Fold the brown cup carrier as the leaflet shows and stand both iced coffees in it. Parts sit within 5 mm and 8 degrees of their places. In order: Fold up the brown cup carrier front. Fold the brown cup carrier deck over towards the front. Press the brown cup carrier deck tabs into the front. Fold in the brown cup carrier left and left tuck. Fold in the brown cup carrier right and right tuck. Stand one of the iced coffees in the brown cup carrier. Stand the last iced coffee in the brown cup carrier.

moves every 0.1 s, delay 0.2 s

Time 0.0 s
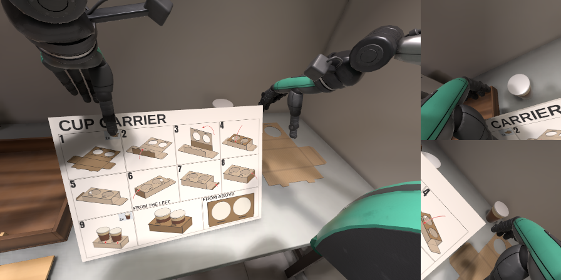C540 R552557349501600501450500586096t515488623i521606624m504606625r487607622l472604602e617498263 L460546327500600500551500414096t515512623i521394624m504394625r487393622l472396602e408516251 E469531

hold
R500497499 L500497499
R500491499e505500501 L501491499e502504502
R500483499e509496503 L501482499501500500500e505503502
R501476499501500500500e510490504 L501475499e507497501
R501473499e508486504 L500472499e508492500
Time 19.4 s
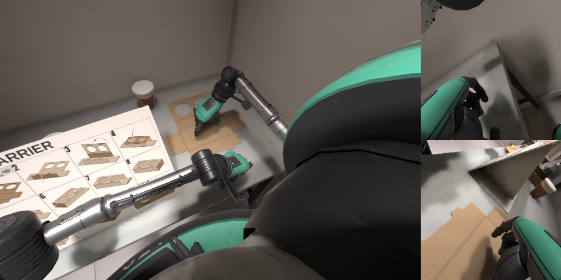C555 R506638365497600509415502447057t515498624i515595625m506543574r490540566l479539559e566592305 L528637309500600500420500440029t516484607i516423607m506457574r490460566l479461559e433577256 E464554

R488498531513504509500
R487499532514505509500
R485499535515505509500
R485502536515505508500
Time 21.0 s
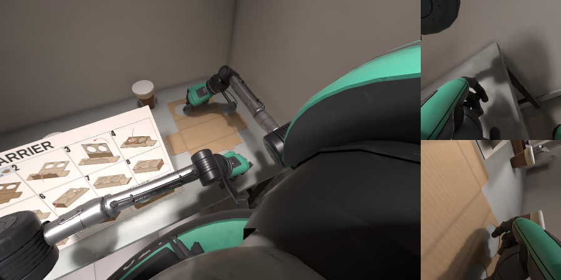C555 R494644395480588543409500458057t515498624i515595625m506543574r490540566l479539559e554589312 L528637309500600500420500440029t516484607i516423607m506457574r490460566l479461559e433577256 E464554

R500502498
R500501499
hold
hold
R502500495
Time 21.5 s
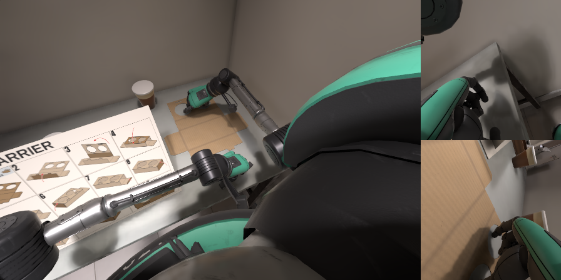C555 R494645395480588543409500458057t515498624i515595625m506543574r490540566l479539559e554590312 L528637309500600500420500440029t516484607i516423607m506457574r490460566l479461559e433577256 E464554

R504500490
R505500486500499500500
R505500485500497500500
R506501483500496500500i501499500
R506501480500495500500
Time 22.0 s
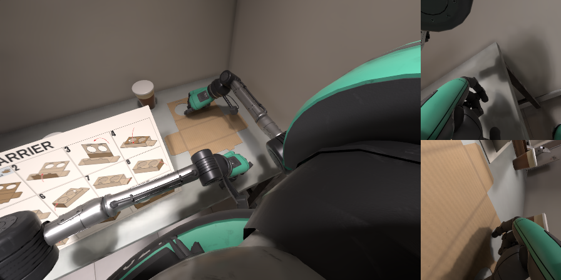C555 R496645392480588543410500457057t515498624i514596625m506543574r490540566l479539559e557591309 L528637309500600500420500440029t516484607i516423607m506457574r490460566l479461559e433577256 E464554

R507501477500494500500
R508501474499494500500e512506483
R509501473499494500500e512506483
R508501473500494500500
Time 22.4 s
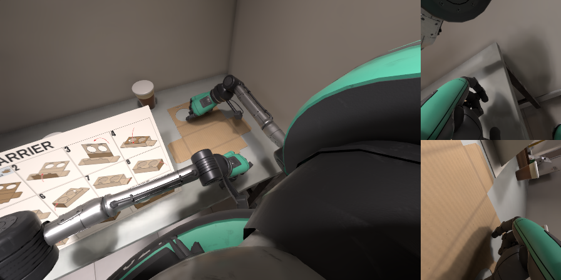C555 R498645383477588541413500451056t515498624i514595625m506543574r490540566l479539559e563594302 L528637309500600500420500440029t516484607i516423607m506457574r490460566l479461559e433577256 E464554

R508501475500494500500
R507501477500494500500i502500501
R506501481499495500500t502501500
R505501484499496499500i502500500
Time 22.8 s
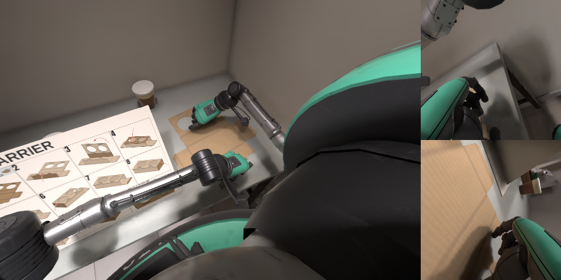C555 R501645372473588539417500444056t514498624i515595625m506543574r490540566l479539559e568596295 L528637309500600500420500440029t516484607i516423607m506457574r490460566l479461559e433577256 E464554

R503501490t501501500
R502502496
Rt501500500
hold
